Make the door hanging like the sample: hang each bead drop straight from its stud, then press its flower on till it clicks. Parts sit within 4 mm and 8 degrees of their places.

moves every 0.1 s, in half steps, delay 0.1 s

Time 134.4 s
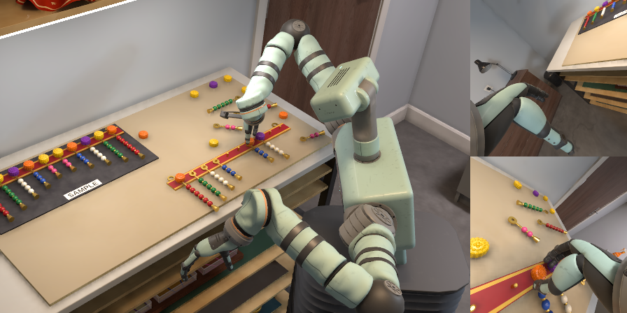C538 R540797654500600500527500596036t512514605i518563605m503564605e568726690 L511765486500600500596500527081t513510603i518411604m503410605e592739447

R494502474
R498512491
R503516500m501500500
R504514502
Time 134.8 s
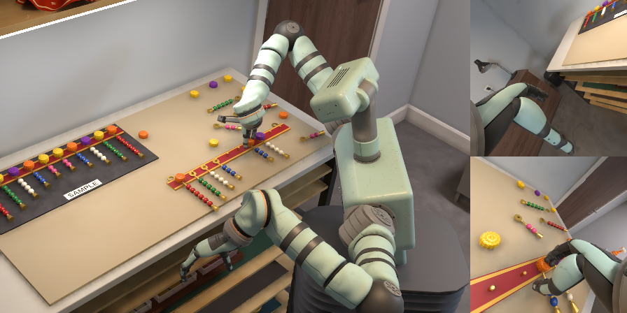C538 R538798650500600501527499596038t512514605i518564605m503565605e563726686 L511765485500600500596500527081t513510603i518411604m503410605e592739447

R502518503i500501501
R500522503m500499501
hold
R501522504
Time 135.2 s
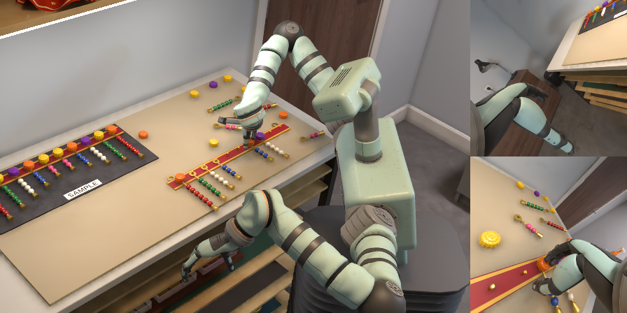C538 R538799650500600502527498596039t512514605i518565605m504566604e562726685 L512765485500600500596500527081t513510603i518411604m503410605e592739447

hold
R501518504m500498502
R501502504
R502486509m500498502
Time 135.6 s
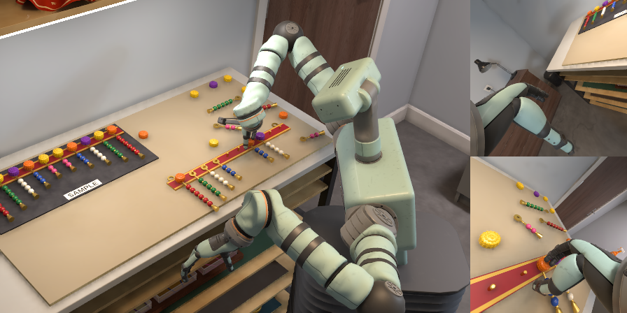C538 R538798650501600502527497596039t512513605i518564605m503565605e562726685 L511766485500600500596500527081t513510603i518411604m503410605e592739448

R508484527m500498501
R514490540m500499500
R513504528m500501499
R507518509
